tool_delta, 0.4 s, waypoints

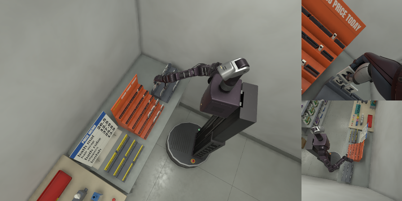R 42 1243 776, -12 99 7, -87 -14 48, 1, tips 13 32 104, 19 46 105, 5 44 105, -9 35 47, -18 35 43. Base. Camera 1483, -1 90 45, 100 1 0

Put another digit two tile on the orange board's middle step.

R648498517500500500499t501509497i499496498m500495498r500500500l500500500 B500500500
